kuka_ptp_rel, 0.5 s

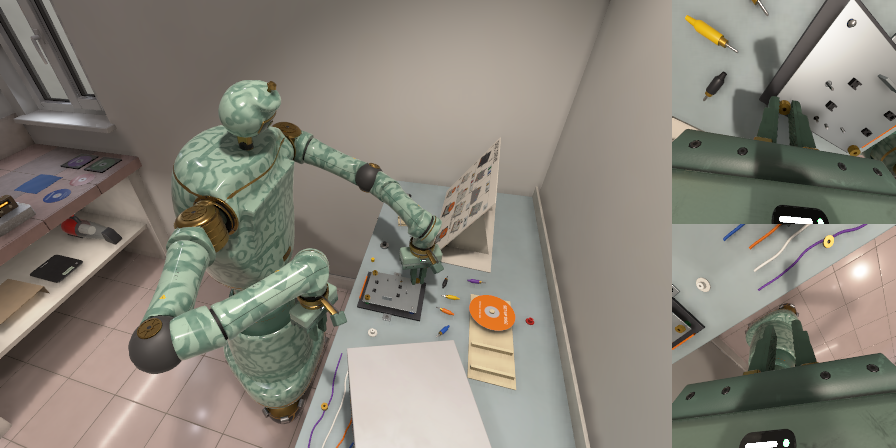R joints 107 73 -94 129 -123 110 38, 388 -309 134, -1 0 -100, -31 -95 0, 21. L joints 83 0 -73 55 103 -114 -158, 585 2 36, 0 0 -100, -92 -39 0, 14. Torso joints 269. Base. Camera 617 -753 857, -27 73 -63, 95 31 -5

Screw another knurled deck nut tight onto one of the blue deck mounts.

R: PTP_REL {A1 -0.02, A2 0.03, A3 -0.01, A4 -0.03, A5 0.01, A6 -0.03, A7 -0.05}
L: PTP_REL {A1 0.20, A2 -0.22, A3 0.34, A4 -0.20, A5 -0.42, A6 -0.05, A7 -2.19}
L: GRIP(6.0)
